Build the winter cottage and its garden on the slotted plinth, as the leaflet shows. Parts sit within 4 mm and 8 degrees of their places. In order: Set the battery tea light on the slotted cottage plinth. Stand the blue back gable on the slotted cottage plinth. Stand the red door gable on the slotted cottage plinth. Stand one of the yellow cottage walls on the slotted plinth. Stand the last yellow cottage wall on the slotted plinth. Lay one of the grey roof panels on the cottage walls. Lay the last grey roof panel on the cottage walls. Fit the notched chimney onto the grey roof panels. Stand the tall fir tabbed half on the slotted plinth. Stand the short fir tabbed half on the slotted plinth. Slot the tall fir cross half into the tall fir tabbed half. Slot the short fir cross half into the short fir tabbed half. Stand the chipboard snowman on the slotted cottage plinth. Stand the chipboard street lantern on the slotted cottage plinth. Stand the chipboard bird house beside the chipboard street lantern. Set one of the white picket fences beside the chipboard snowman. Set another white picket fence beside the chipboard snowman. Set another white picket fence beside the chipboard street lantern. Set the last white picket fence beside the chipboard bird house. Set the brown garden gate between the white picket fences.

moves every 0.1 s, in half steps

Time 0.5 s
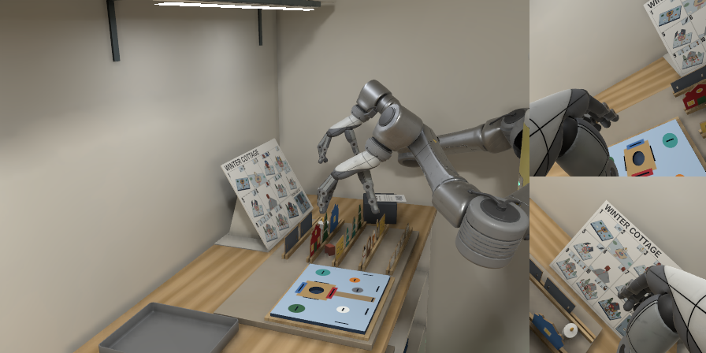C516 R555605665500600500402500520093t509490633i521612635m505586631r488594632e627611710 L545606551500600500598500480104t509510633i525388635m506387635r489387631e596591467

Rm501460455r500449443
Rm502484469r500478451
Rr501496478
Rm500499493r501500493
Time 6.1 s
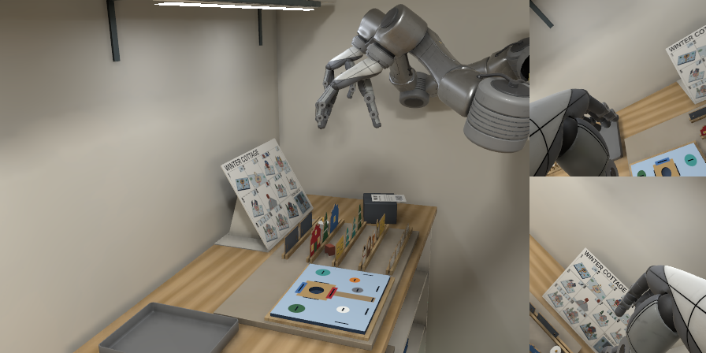C516 R554552661500600499402500520027t514521634i516581636m507547580r489544571e626556705 L544554547500600500598500480104t509510633i525388635m506387635r489387631e595539461

B504541504
B504548504
B504553504
B505558505
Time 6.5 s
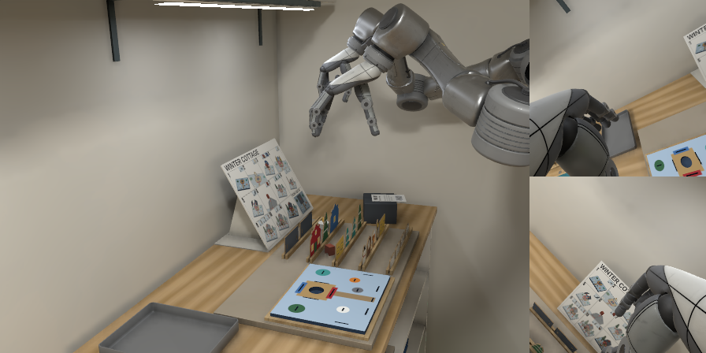C516 R547552638500600500402500519027t514521634i516581636m507547580r489544571e619556685 L538554524500600500598500482104t509510633i525388635m506387635r489387631e591539440

B506562506
B506566506
B505568506
B505569506
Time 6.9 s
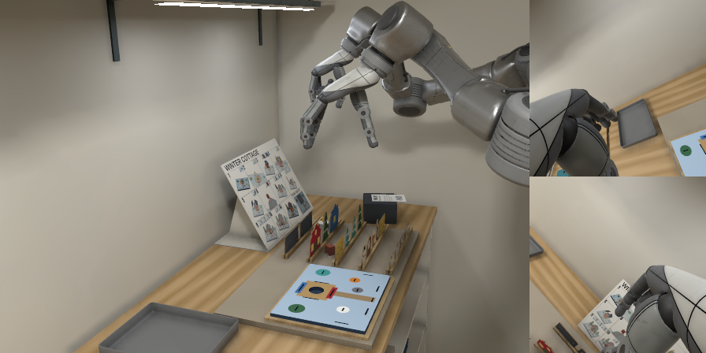C516 R538552609500600500401500517027t514521634i516581636m507547580r489544571e609556657 L532554494500600500599500483104t509510633i525388635m506387635r489387631e586539412

B506568506
B506567505
B505564505
B505560505
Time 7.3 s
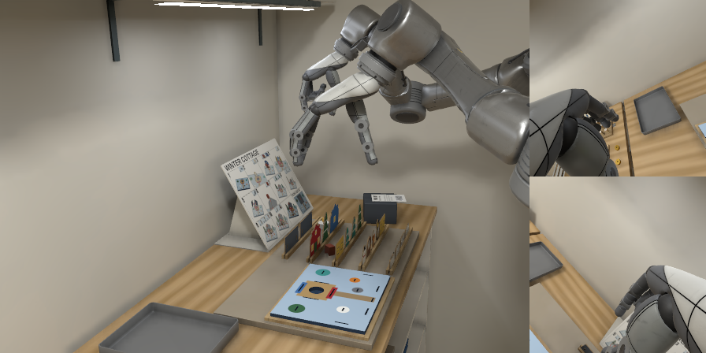C516 R530552578500600500401500515027t514521634i516581636m507547580r489544571e600556628 L525554463500600500599500485104t509510633i525388635m506387635r489387631e581539383

B505556505
B504551505
B504544504
B503537503
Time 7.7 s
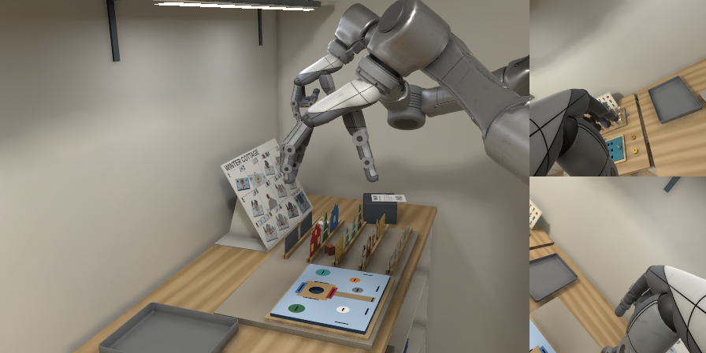C516 R524552554500600500401500514027t514521634i516581636m507547580r489544571e593556606 L521554439500600500599500486104t509510633i525388635m506387635r489387631e577539360

B503529502
B502520502
B501511501
hold
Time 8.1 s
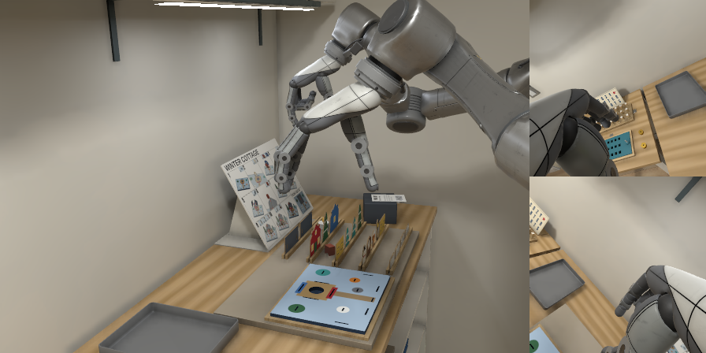C516 R521552544500600500401500513027t514521634i516581636m507547580r489544571e591556596 L519554430500600500599500487104t509510633i525388635m506387635r489387631e576539350

hold
hold
hold
hold
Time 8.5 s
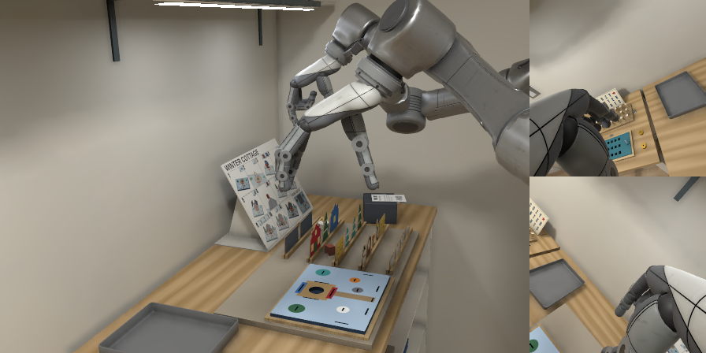C516 R521552545500600500401500513027t514521634i516581636m507547580r489544571e591556596 L519554431500600500599500487104t509510633i525388635m506387635r489387631e576539350

hold
hold
hold
hold
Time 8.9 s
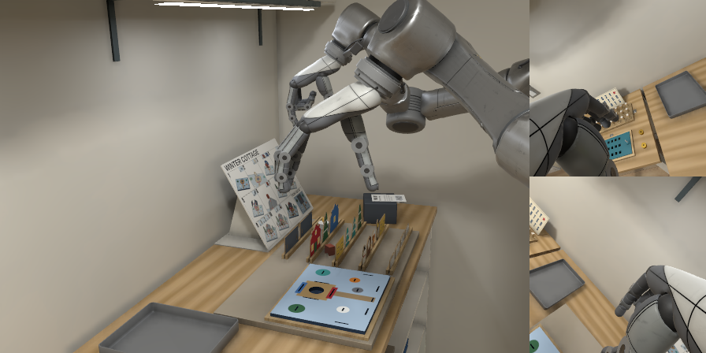C516 R521552544500600500401500513027t514521634i516581636m507547580r489544571e590556596 L519554430500600500599500487104t509510633i525388635m506387635r489387631e576539350

R501500504
R492506518496508501500
R474518549492526500500
R458536594485544499500e520530508
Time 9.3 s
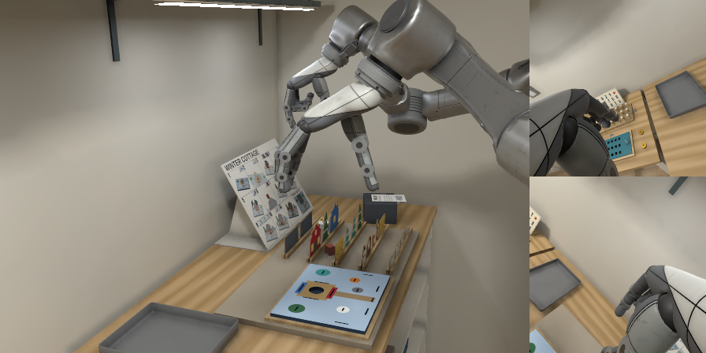C516 R518554549500600497402501521027t514521634i516581636m507547580r489544571e592557597 L519554430500600500599500487104t509510633i525388635m506387635r489387631e576539350

R449560641482562500500e531546509
R453588687481580498500e542556513
R473616728485592497500e551560515
R507638753491598496500e559562517
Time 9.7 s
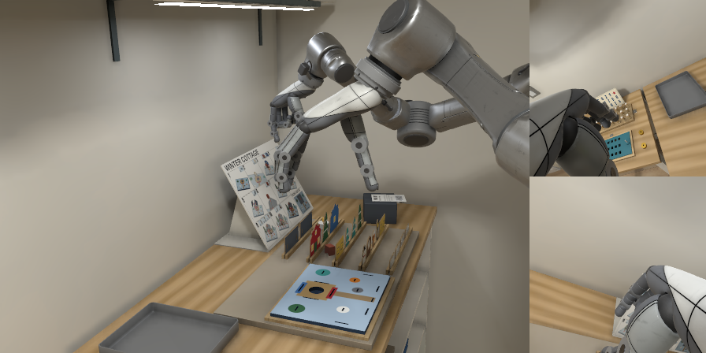C516 R508572586497599483428509568027t514521634i516581635m507547580r489544571e600568600 L519554430500600500599500487104t509510633i525388635m506387635r489387631e576539350

R548652760499598494500e563560516
R589658752508594490500e565556514
R617648723513584487500e560548511
R627626684517570486500e553540506
